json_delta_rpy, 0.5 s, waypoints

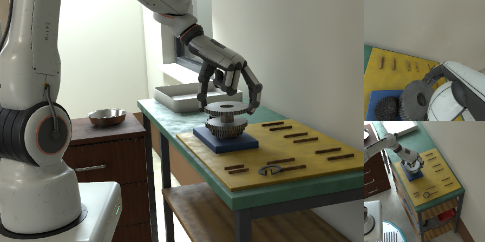R 448 383 116, 0 1 -100, 96 -30 0, 109, tips 22 1 177, 34 131 178, 9 131 178, -14 60 79, -31 59 72. Camera 376 -821 399, -4 97 -26, 100 3 -5

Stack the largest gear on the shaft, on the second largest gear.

{"arm": {"position": {"x": -0.7, "y": 0.4, "z": -28.4}, "grip": 0.69, "thumb": {"thumb_x": 0.6, "thumb_y": 30.9, "thumb_z": -0.3}, "index": {"index_x": -1.4, "index_y": -19.3, "index_z": 1.1}, "middle": {"middle_x": 0.1, "middle_y": -14.1, "middle_z": -1.1}, "ring": {"ring_x": -0.2, "ring_y": 0.4, "ring_z": -0.3}, "little": {"little_x": 0.5, "little_y": 0.0, "little_z": -0.1}}}
